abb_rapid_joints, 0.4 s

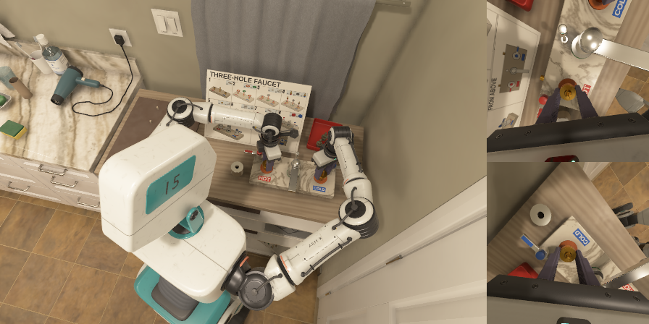R joints 111 27 -123 70 116 -77 154, 571 -216 71, 0 0 -100, -87 50 0, 37. L joints 99 7 -96 75 -80 87 -154, 490 -12 71, 0 0 -100, -66 -75 0, 37. Torso joints 293. Base. Camera -54 -275 1115, 41 29 -86, 56 -83 -1
T_ROB_R: MoveAbsJ [111.5,26.9,-122.7,69.9,116.2,-76.8,154.1], vmax, fine, tool0;
T_ROB_R: g_MoveTo 37.5;
T_ROB_L: MoveAbsJ [98.6,6.9,-96.1,75.0,-80.3,87.3,-154.1], vmax, fine, tool0;
T_ROB_L: g_MoveTo 37.1;
Set_torso [293.4];
Set_base [0.0,0.0,0.0];

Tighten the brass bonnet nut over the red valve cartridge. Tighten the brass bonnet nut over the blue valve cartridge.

T_ROB_R: MoveAbsJ [111.5,26.7,-122.5,69.6,116.3,-77.1,154.0], vmax, fine, tool0;
T_ROB_R: g_MoveTo 48.5;
T_ROB_L: MoveAbsJ [98.7,6.9,-96.1,75.0,-80.3,87.3,-154.0], vmax, fine, tool0;
T_ROB_L: g_MoveTo 48.1;
Set_base [0.0,0.1,0.0];
